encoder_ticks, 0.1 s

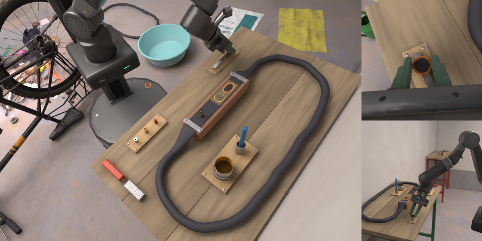R joints -37 41 85 52 36 96, 486 396 841, 8 64 -77, 99 -12 0, 30. Torso joints 365. Camera 995 -108 1462, -48 23 -84, 57 82 -11
1632,2511,3011,2635,2463,3136,30,365

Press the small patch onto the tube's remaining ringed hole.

1661,2480,2994,2593,2513,3170,27,365
